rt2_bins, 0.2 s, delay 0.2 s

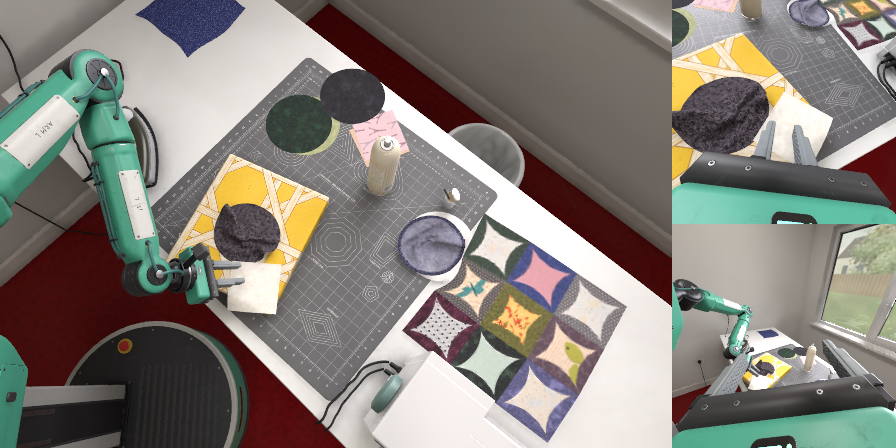R 598 -83 1274, -17 98 -7, 95 18 27, 110. L 396 312 832, 65 17 -74, 25 -97 0, 26. Camera 625 81 1863, 0 31 -95, 100 -3 -1

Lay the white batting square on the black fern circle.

0 128 128 128 128 128 128 0 132 129 117 128 128 128 195
